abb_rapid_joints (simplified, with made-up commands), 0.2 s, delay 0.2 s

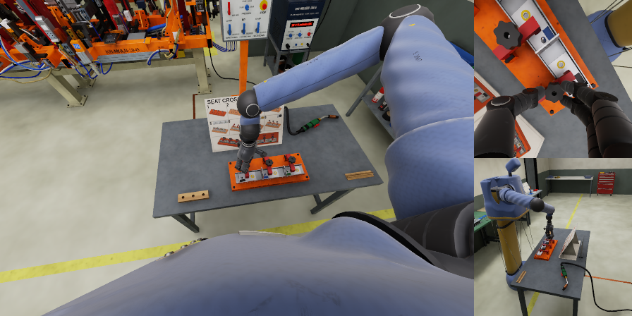R joints 90 32 -118 125 -66 -15 40, 535 -117 102, 0 0 -100, -77 64 0, 26, tips 0 -25 176, 15 23 177, -15 24 178. Torso joints 861. Base. Head -8 58. Camera 126 -15 842, 52 -7 -85, -14 -99 0
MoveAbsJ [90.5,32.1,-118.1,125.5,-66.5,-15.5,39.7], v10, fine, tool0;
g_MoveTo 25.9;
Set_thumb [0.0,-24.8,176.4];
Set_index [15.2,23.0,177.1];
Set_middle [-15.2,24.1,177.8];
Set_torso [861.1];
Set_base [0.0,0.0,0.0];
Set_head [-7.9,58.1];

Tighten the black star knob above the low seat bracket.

MoveAbsJ [88.3,32.7,-115.4,125.1,-69.1,-15.9,84.0], v60, fine, tool0;
g_MoveTo 8.8;
Set_thumb [0.0,-6.3,168.9];
Set_index [15.2,11.4,173.9];
Set_middle [-15.2,7.8,172.4];
Set_torso [863.1];
